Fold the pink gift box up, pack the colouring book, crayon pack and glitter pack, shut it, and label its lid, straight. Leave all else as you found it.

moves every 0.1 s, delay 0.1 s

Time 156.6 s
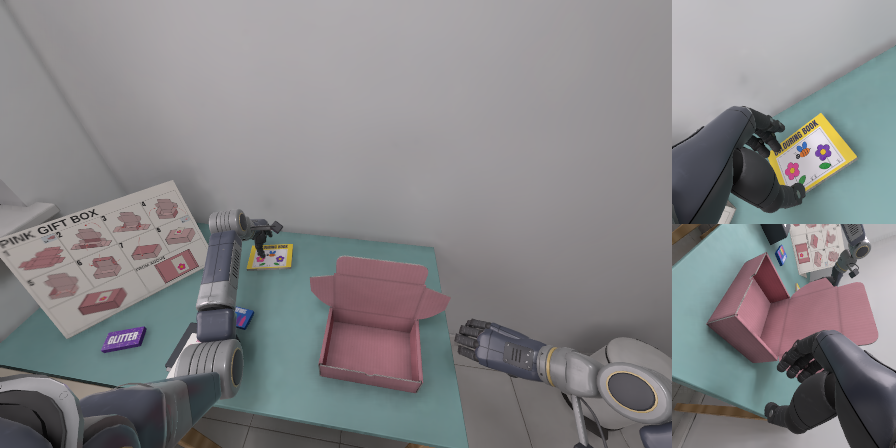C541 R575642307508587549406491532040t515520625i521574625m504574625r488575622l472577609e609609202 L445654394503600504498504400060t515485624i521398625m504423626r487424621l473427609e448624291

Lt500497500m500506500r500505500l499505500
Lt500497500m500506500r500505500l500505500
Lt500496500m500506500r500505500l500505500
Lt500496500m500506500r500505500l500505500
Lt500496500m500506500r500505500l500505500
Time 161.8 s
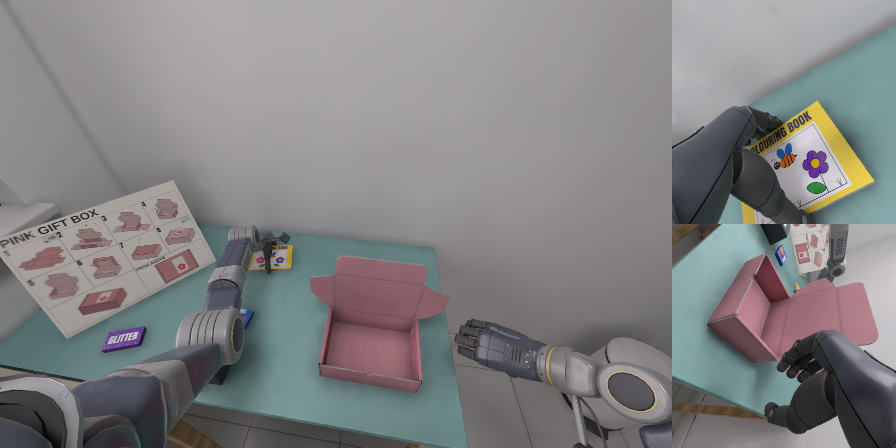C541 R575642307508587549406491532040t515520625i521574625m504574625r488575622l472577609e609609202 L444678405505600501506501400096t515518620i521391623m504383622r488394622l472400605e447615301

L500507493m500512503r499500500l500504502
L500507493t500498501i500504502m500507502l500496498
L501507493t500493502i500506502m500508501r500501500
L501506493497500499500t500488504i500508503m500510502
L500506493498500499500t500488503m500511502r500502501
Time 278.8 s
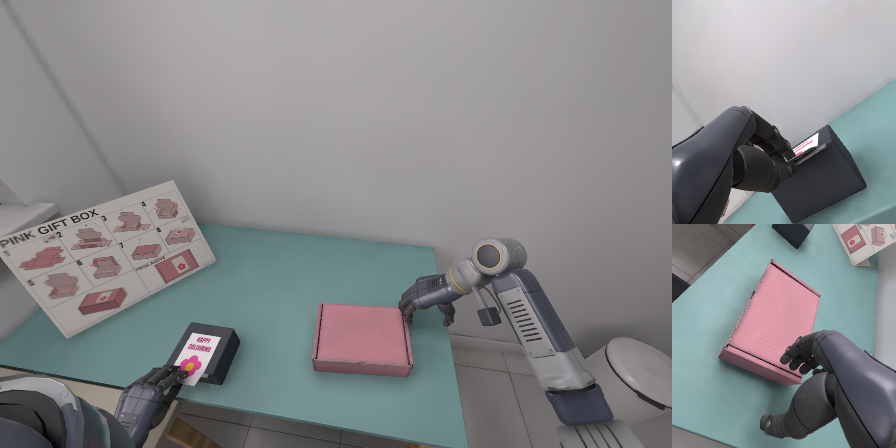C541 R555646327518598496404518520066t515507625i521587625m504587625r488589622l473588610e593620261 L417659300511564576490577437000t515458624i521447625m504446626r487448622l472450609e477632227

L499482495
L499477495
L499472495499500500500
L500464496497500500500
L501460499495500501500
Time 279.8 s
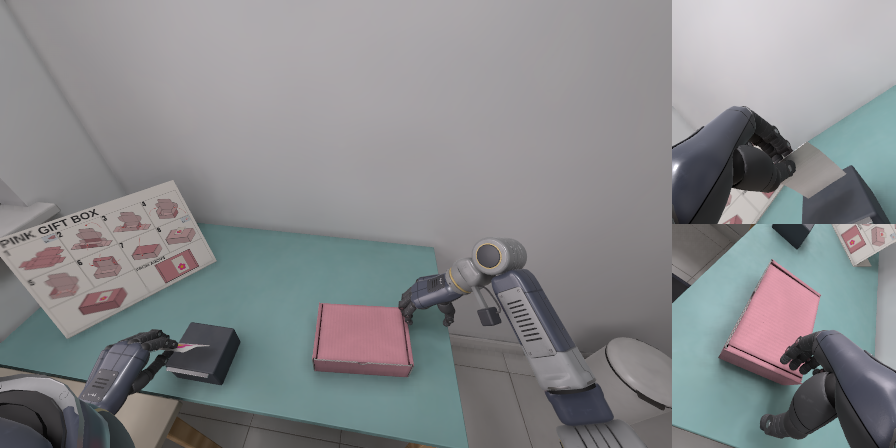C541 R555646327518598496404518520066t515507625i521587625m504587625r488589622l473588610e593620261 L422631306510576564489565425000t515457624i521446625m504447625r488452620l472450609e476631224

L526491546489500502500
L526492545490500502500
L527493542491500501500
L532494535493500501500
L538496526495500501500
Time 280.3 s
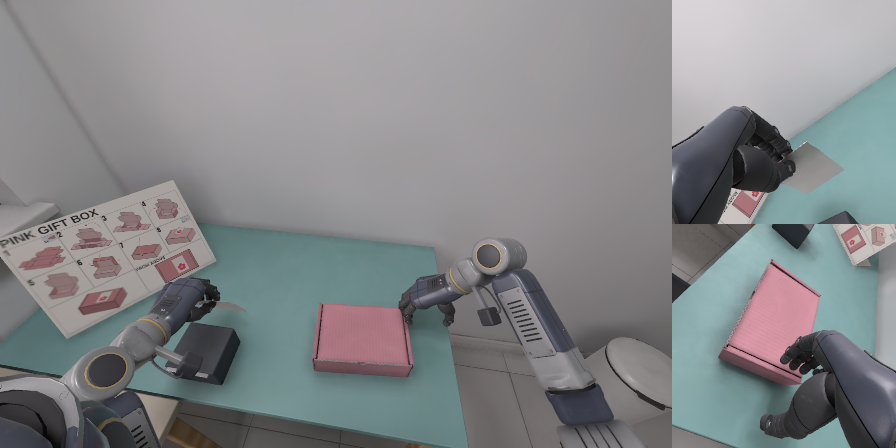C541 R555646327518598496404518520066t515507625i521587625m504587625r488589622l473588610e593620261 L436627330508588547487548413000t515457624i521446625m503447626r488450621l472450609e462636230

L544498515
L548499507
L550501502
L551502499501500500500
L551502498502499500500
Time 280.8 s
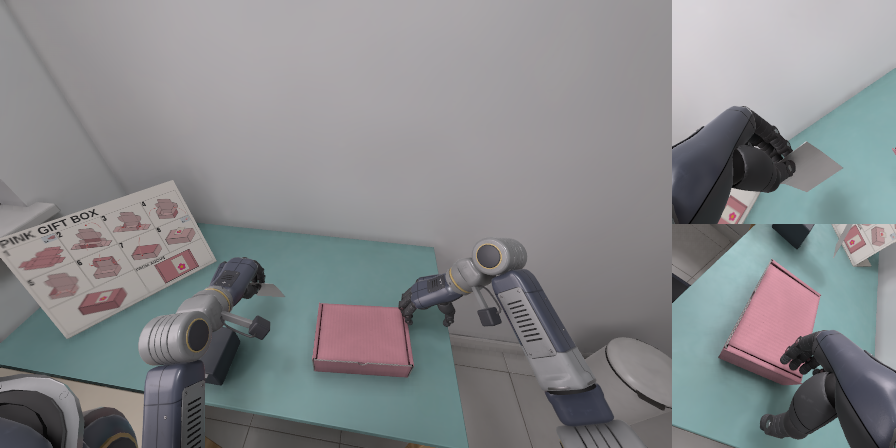C541 R555646327518598496404518520066t515507625i521587625m504587625r488589622l473588610e593620261 L460626338507590543487544411000t515457624i521446625m503447626r488450621l472450609e455637230

L548502497503499500500
L545504494505499499500
L541506492508499499500
L538506489510498499500t501487495r500501500
L535507487511497498500e500494481
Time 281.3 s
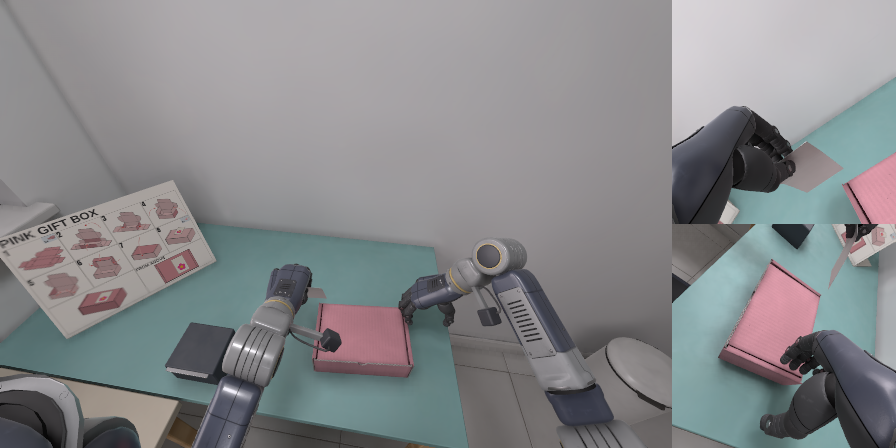C541 R555646327518598496404518520066t515507625i521587625m504587625r488589622l473588610e593620261 L486628336507586550488551415000t515457624i521446625m503447626r488450621l472450609e450635225

L534508487512497498500e502494482
L533508487513497499500
L534508486513498499500
L534508487512498498500
L534508487512497498500
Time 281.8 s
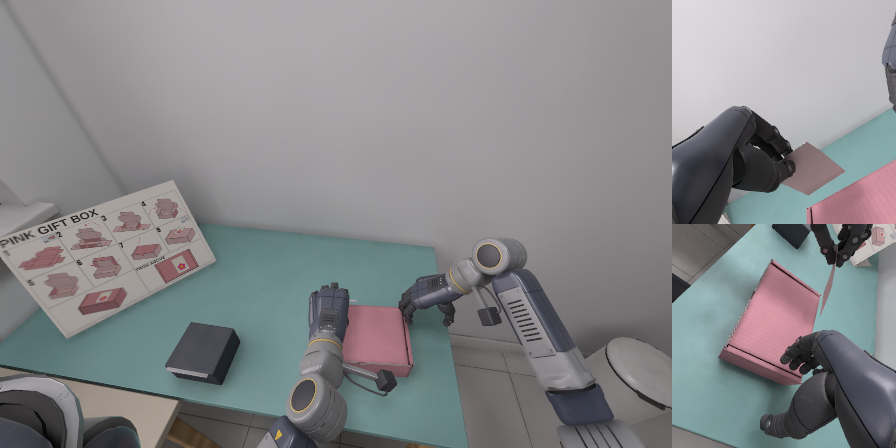C541 R555646327518598496404518520066t515507625i521587625m504587625r488589622l473588610e593620261 L506632330506573568493568427000t515457624i521446625m503447626r488451621l472450609e450633218

L529506488512498499500
L515502493507499499500
L503500498
hold
hold
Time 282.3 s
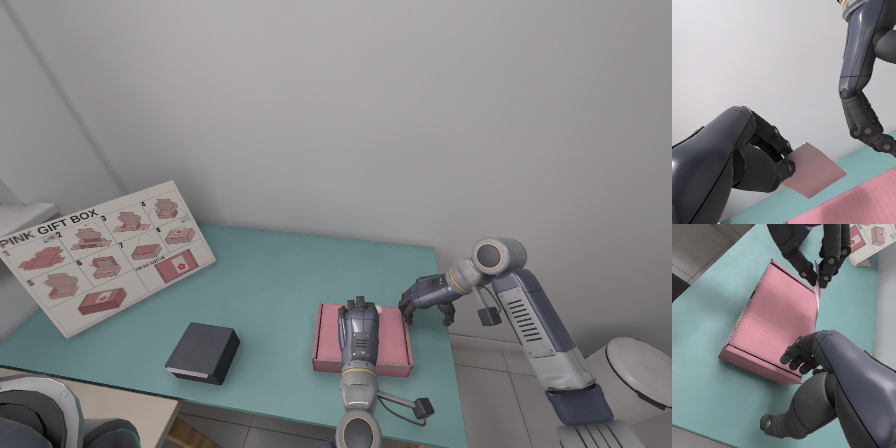C541 R555646327518598496404518520066t515507625i521587625m504587625r488589622l473588610e593620261 L518635325505562578497579438000t515457624i521446625m503447626r488451621l472450609e448636226

hold
R486498504497500498500 L499507500500501503500
R473497508494501497500 L500515500499503505500
R468497510494501496500 L499518499499502505500
R469498509494501496500 L499517497500501503500
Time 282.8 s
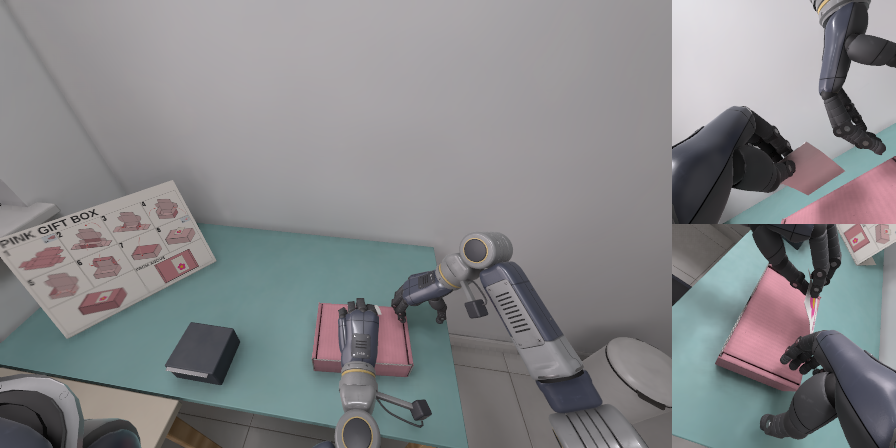C541 R549645329520598491404522520066t515507625i521587625m504587625r488589622l473588610e591618266 L518638326504563578492578438000t515457624i521446625m503447626r488451621l472450609e448635225

R471501507495501497500 L499516492
R474504504 L499517487
R476507501499501499500 L499518486
R477509499 L499519488
R478510499 L499521491
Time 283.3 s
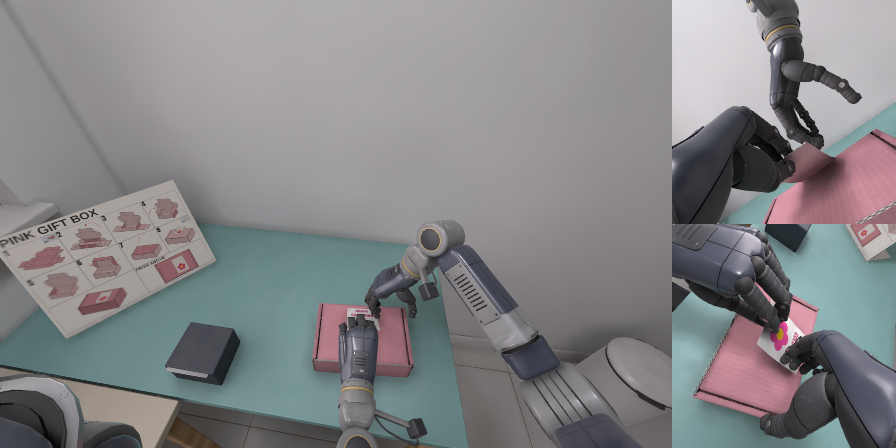C541 R535647332525595484406528520066t515507625i521587625m504587625r488589622l473588610e584614276 L517647321503563578490578438000t515457624i521446625m503447626r488451621l472450609e446634222

R480509499 L499520493
R488506498 L499512496
Li499510496r500501500
hold
R500499499
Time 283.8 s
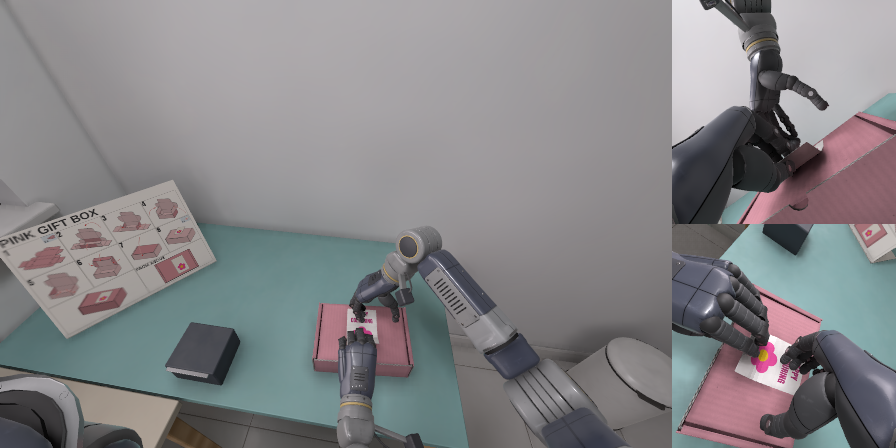C541 R527651331525595483406528520066t515507625i521587625m504587625r488589622l473588610e581615277 L517655318503563578490578438000t515457624i521447625m503447626r488452621l472450609e445634222

R500500499
R499506499500500501500
R499513498
R500516498
R500515499e501502497
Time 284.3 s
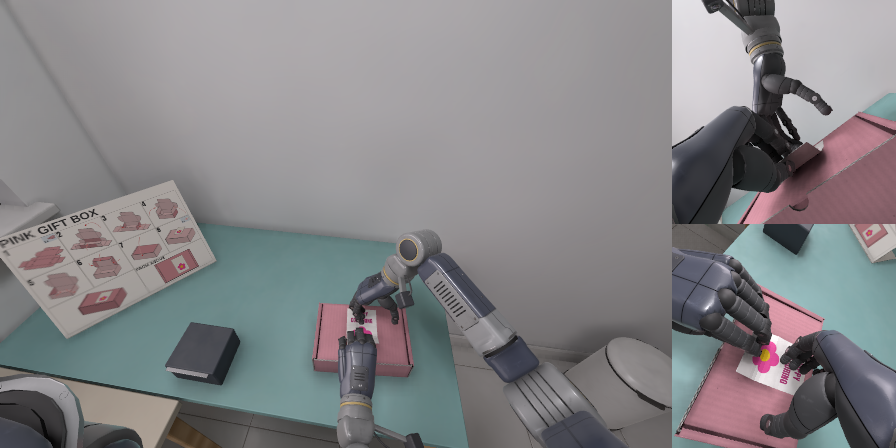C541 R527653331524596483406527520066t515507625i521587625m504587625r488589622l473588610e580617276 L517655318503563578490578438000t515457624i520447625m503447626r488452621l472450609e445634222

R500509499
hold
Rm499502501r499500500
Ri500503500m499503501 Lr500501499
Lt500490497i500508497m501504498
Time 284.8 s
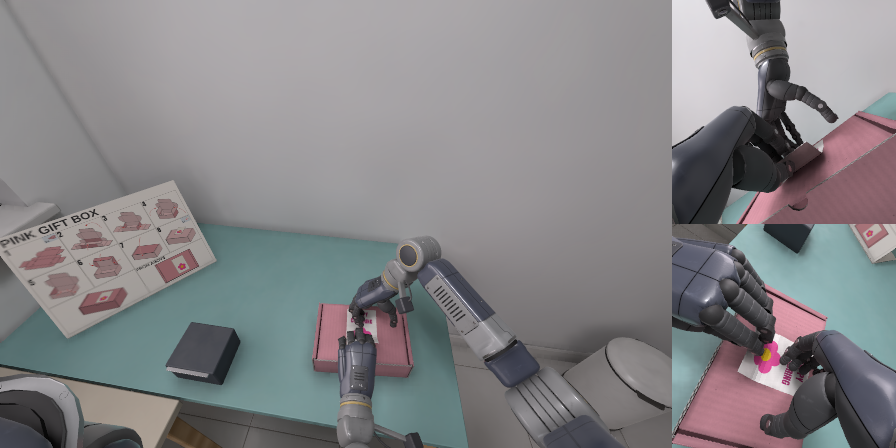C541 R526656332522596484405525520064t515507625i521585625m504585625r488588622l473588610e581617275 L517656319503563578490577438000t515458624i520447625m503447626r488452621l472450609e445634222

Rm499504501 Lt500497499i500503499m500501499r500501500
Ri499504500r499501500 Lt500501500i500499500m500499500r500499501l500499500
Rm499505501 Lt500502500i500498500m500498500r500497500l500497500
Lt500503499i500496500m500496500r500496500l500496500
Ri500505500 Lt500503499i500495500m500495500r500495500l500495500
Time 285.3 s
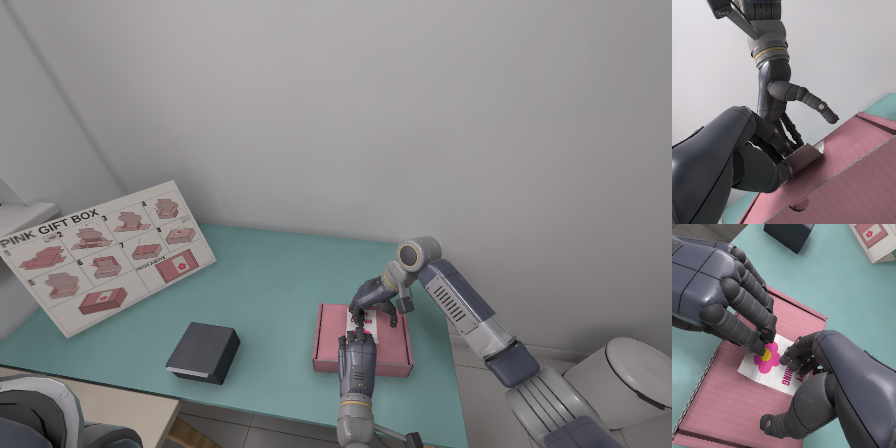C541 R526656332522596484405525520064t515506625i521586625m504586625r487588621l473588610e581617275 L517655319503563578490578438000t515460624i520446625m504446626r487451621l472449609e445634223

Rm499506502 Lt500508499i500492500m500491500r500490500l500487500
Lt500508500l500489500
Lt500508500r500491500l500492500
Rm499507502 Lm500499500l500497500
Ri500504500
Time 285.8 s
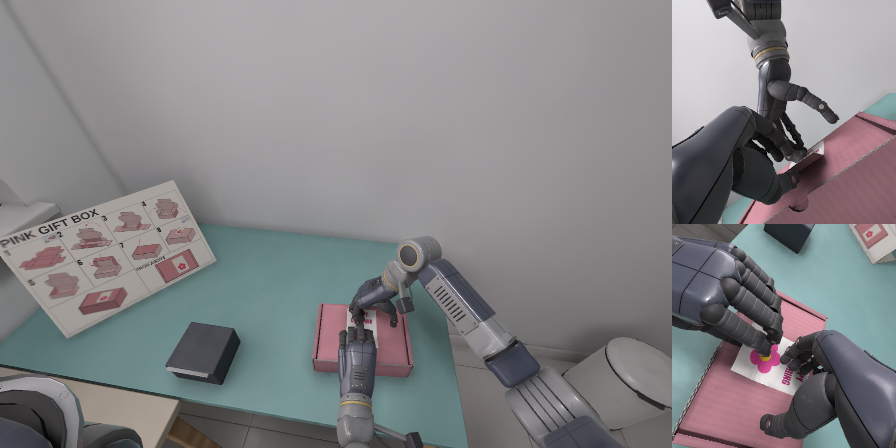C541 R526656332522596484405525520065t515506625i521587626m504586625r487588621l473588609e581617275 L517655319503563578490578438019t515471624i521437625m504437625r487440621l472436609e445634223

Rm498507502
Rm498508502 L500499498499500500500t499500500
Rr500501500 L499499494498500500500t499499501e501497492
Ri500503499 L499500490497500500500t499498501e501496488
Rm498509502r501501500 L500499487497500500500t499497500
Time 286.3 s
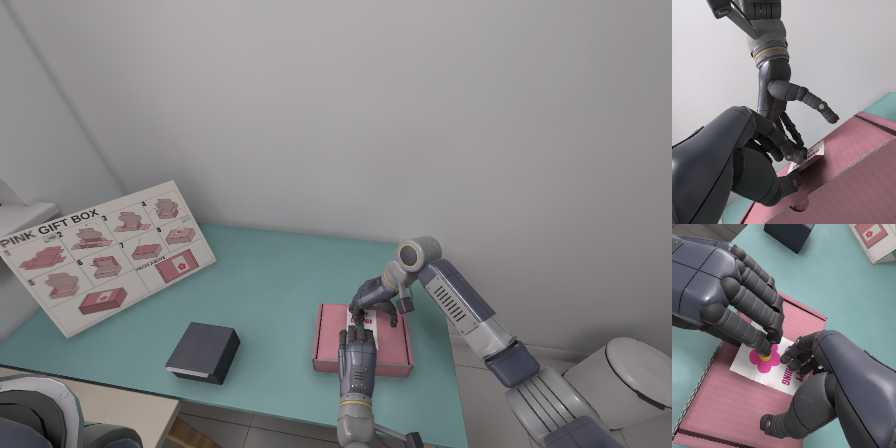C541 R526656331522596484405525520066t515506625i521588626m504586625r487588621l473588609e581617275 L517655319503564577490577437021t516473625i521437625m504437625r487437621l472434609e446634221

L500498485496501500500t498498499
Ri500499500 L499499485496501500500t499499499
Ri500497501m498510502 L498501490497500500500
Rr500499500 L499500491497500501500
Rm498511502 L500500491497500501500
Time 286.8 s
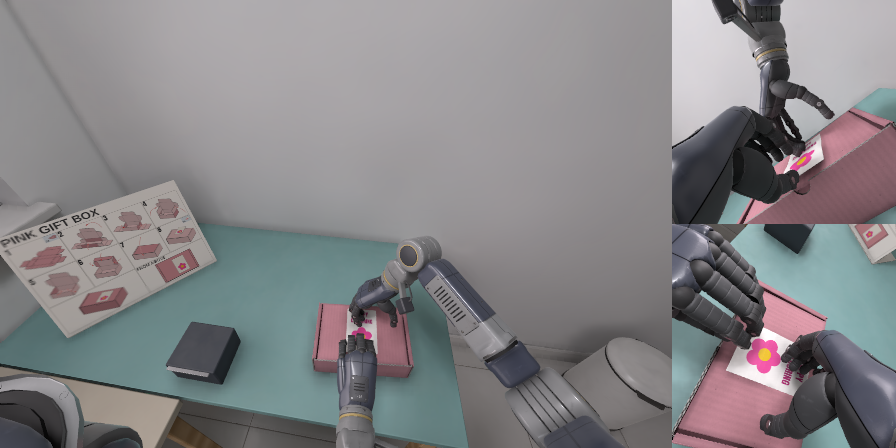C541 R526656332522596485405525520066t515506625i521589625m504586625r488588621l473588609e581618276 L517655312503568573489573432018t514470624i521437625m504437625r487437621l472434609e445631216

Ri500498500 L500500494498500500500
Rm498512502
hold
Rm498512502
Rm498513502
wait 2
Rm498514502 L500501501
hold
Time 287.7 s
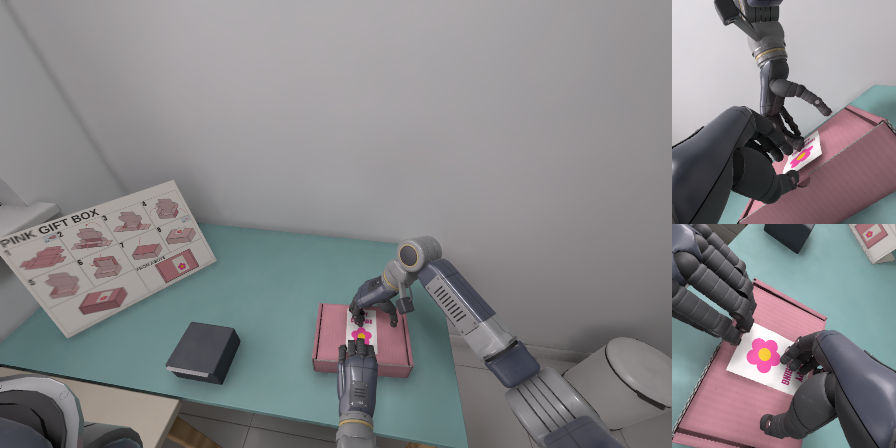C541 R526656332522596485405525520065t515506625i521587625m504586625r488588621l473588609e581618276 L517655310503570571489571430018t514470624i521437625m504437625r487437621l472434609e445630214

hold
hold
R501499498m498514501 L488495493496500500500
R501493496m498515501 L475491487492501501500
R499492489 L464489491488505502500
R497493481m500502500 L457488499486509502500e496467458
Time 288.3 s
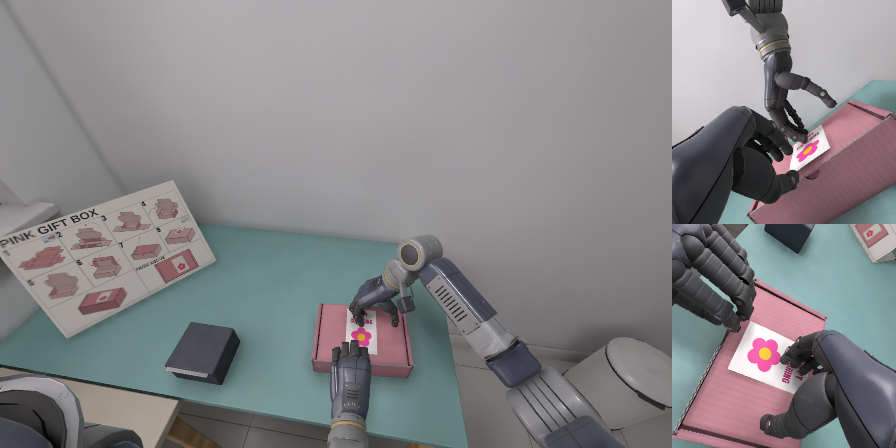C541 R527654330523596484405526520070t515506625i521587625m502596627r488588621l473588609e581617275 L512654306503575567488566426018t514470624i521437625m504437625r487437621l472434609e442627207

R498496480m502490499 L461488503489509502500e506470465
R499498483m502488499 L470489504493507502500e498485485
R500499485m501491499 L474491504493506501500e475500507
R499501486 L474492504492507501500e457506521
R498503488 L472492505491507502500e452505527
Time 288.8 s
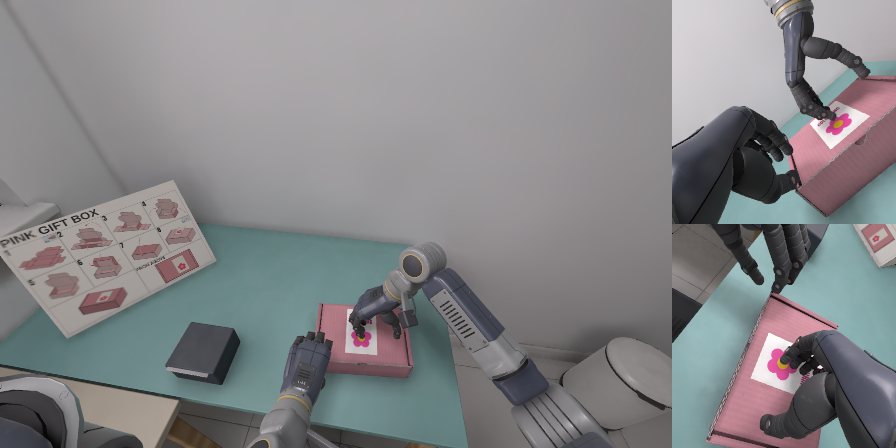C541 R526653322524596484406527520067t515506625i521587625m504589625r488588621l473588609e582621270 L493649307509586550475550417018t514470624i521437625m504437625r487437621l472434609e437616196

R498504489 L469492505490508502500e454501528
R499505490 L468491505489508502500e456496528
R500508494 L468490504489508502500e457492528
R500510497 L468491505490508502500e463489525
R500510499 L472491505491507502500e469488522
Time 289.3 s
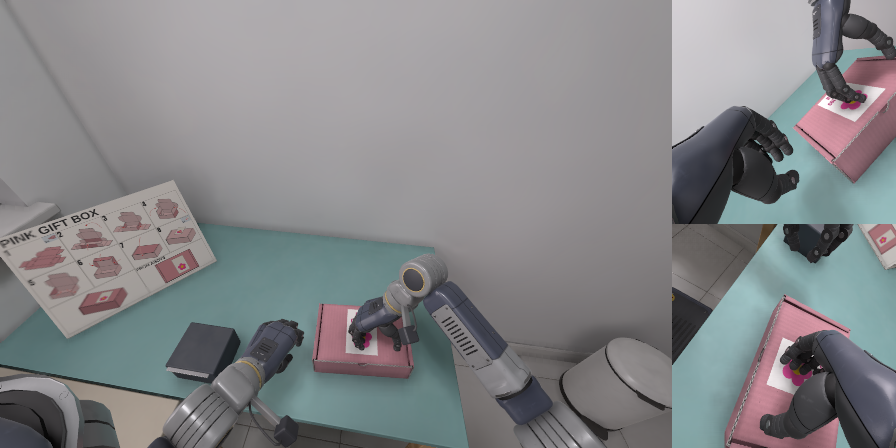C541 R526656317524596484406527520066t515506625i521587625m504588625r488588621l473588609e582624265 L477645310512594531461533414018t514470624i521437625m504437625r487437621l472434609e412615210

L484493503495504501500e482492514
Le495498505
R503506498i500501500r499502501
Rm500504502r499503501 L501500500
Rm500504502 L500500500
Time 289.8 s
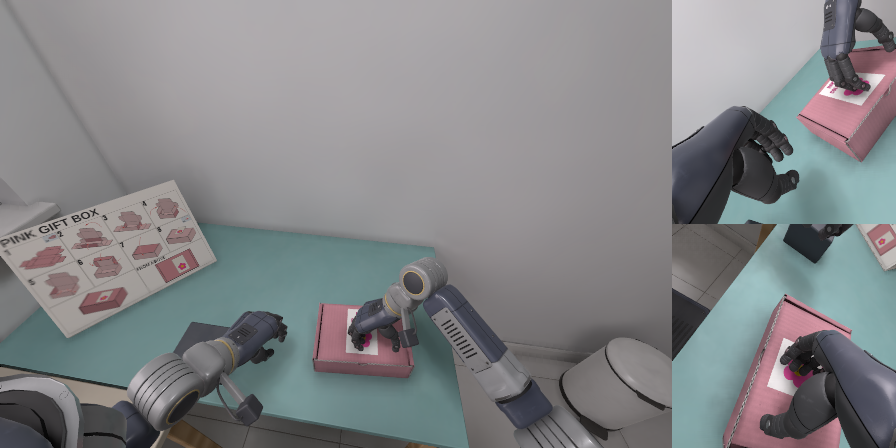C541 R526657317523596485405525520065t515506625i521587625m504585624r488586621l473588609e583625264 L469642311512597523454526415018t514470624i521437625m504437625r487437621l472434609e403611217

Rm500505502r499503500 Lt501501501i500498501m500498500r500498500l500498500
R502501499m500505502 Lt501510501i500490501m500490500r500489500l500490500
R503492498r499504500 Lt500518500i500482500m500484500r500481500l500484500
R507485497499502500500m500505502r500501500 Lt500521500i500479500m500483500r500483501l501482500
R514480496502505502500m500501500r500499500 Lm500485500r500486500l501488500
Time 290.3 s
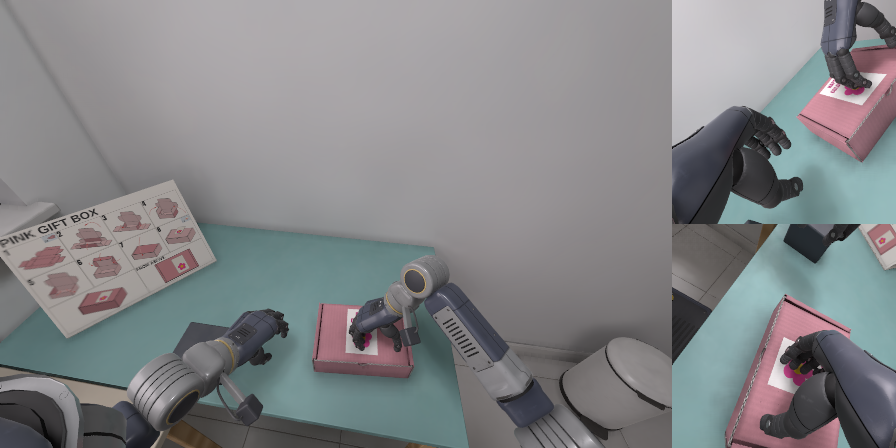C541 R526654316523596484406526520067t515506625i521587625m504590626r487590622l473588609e583624264 L469642311512597523454526415044t515482625i521423626m504424626r487422621l472421610e403611216

R526479492504509504500m500498499
R538480490506513506500m500497499 Ll500497499
R545481489508515507500
R547481489508515508500
R546482489507516508500e496510463
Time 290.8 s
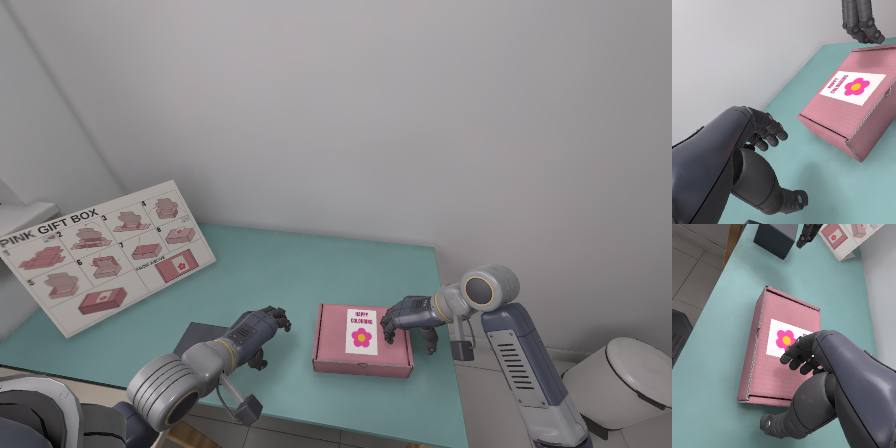C541 R544644312510599491410513542066t515506625i521587625m504588626r487588622l473588609e585629250 L469642311512597523454526415066t515493625i521413626m504413626r487412621l473411609e403611216

R546482489507516508500
R546482488508516507500
R545482488508515507500
R533486491505511506500
R515494496502505502500
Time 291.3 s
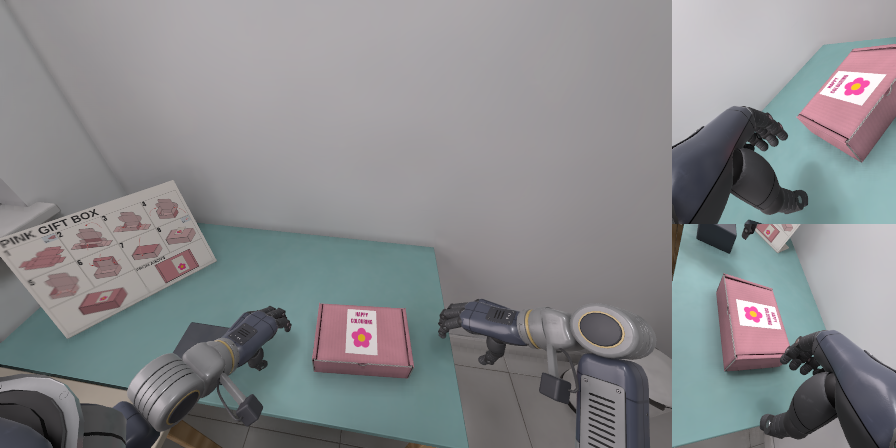C541 R568634307494600505426492567066t515506625i521587625m504588626r487588622l473588609e580634234 L469642311512597523454526415066t515493625i521413626m504412626r487412621l473411609e403611216

R502499499500501500500
hold
hold
hold
hold
L500499498
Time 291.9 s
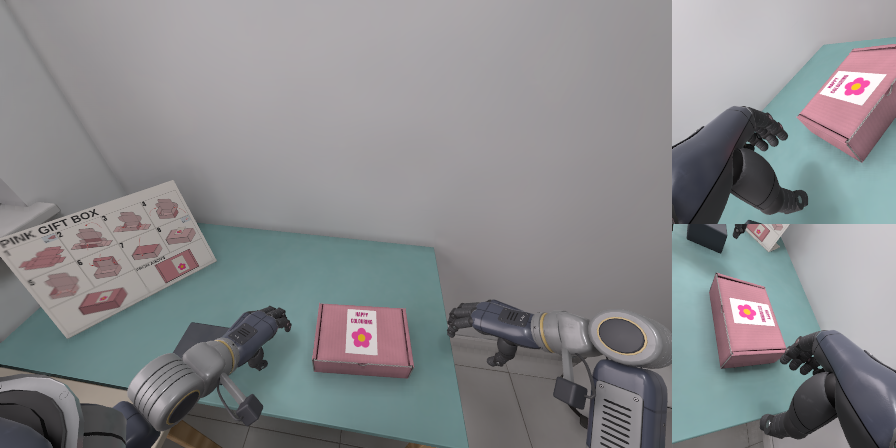C541 R569634307493600506428491569066t515506625i521587625m504588626r487588622l473588609e580634233 L469642311512597523454526415066t515493625i521413626m504412626r487412621l473411609e403611216

hold
L500499498
hold
hold
hold
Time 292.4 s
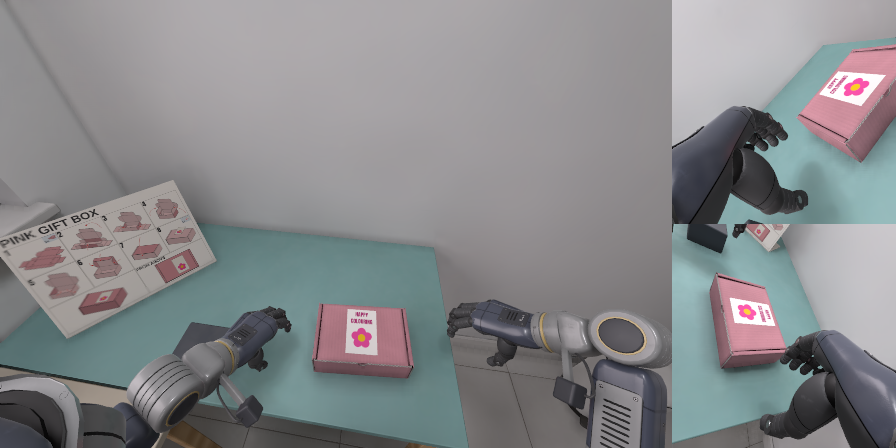C541 R569634307493600506428491568066t515506625i521587625m504588626r487588622l473588609e580634233 L469642311512597523454526415066t515493625i521413626m504412626r487412621l473411609e403611216

hold
hold
hold
hold
hold
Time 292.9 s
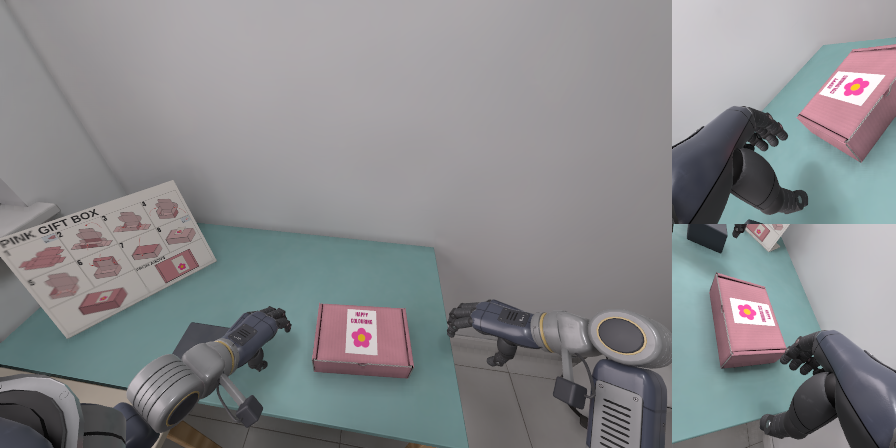C541 R569634307493600506428491568066t515506625i521587625m504588626r487588622l473588609e580634233 L469642311512597523454526415066t515493625i521413626m504412626r487412621l473411609e403611216

done
